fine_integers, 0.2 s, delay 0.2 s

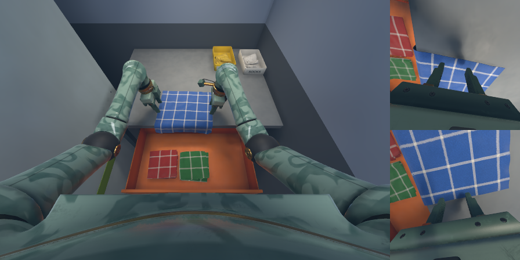R 563 -87 838, 7 16 -99, 100 -5 6, 49. L 575 187 840, 6 -17 -98, 100 -4 6, 50. Base. Head 0 60. Camera 133 0 1357, 50 0 -87, 0 -100 0
56341,-8661,83802,-22113,-21206,-2426,4867,57464,18724,83956,21457,20583,-1194,4999,0,0,0,-9,10477

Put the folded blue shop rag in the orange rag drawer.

56103,-8221,81172,-21958,-20741,-1615,4867,57416,18675,81406,21808,20896,-2018,5051,9,2,0,-27,10473
